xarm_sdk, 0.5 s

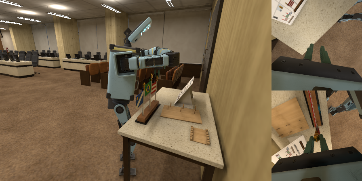R 293 1 324, 1 1 -100, -87 49 -1, 20. L 450 357 352, 0 0 -100, -100 -3 0, 24. Base. Camera 5 -1234 568, 6 95 -31, 100 -6 2
right.set_servo_cartesian([293.1, 0.5, 324.0, -179.5, 0.7, -119.1])
right.set_gripper_position(153)
left.set_servo_cartesian([450.0, 356.5, 351.5, -179.8, 0.1, -88.4])
left.set_gripper_position(183)
base.move(0.0, 0.0, 0.0)

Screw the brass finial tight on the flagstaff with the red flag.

right.set_servo_cartesian([293.1, 0.6, 324.0, -180.2, 0.7, -175.3])
right.set_gripper_position(134)
base.move(-0.1, 0.1, 0.0)
